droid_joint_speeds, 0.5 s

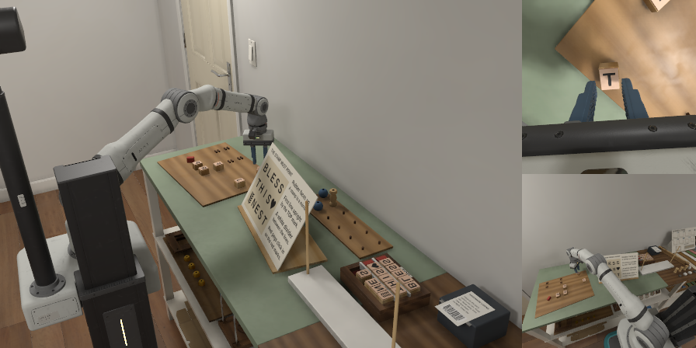R joints 65 63 50 0 66 147, 367 -661 67, 0 0 -100, 54 84 0, 31. Torso joints 546. Base. Camera -1351 73 978, 82 -35 -46, -42 -91 -5

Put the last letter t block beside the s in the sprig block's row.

[0.00, 0.06, 0.04, -0.01, -0.11, -0.01, 0.67, 0.000, 0.000, 0.000, 0.000]
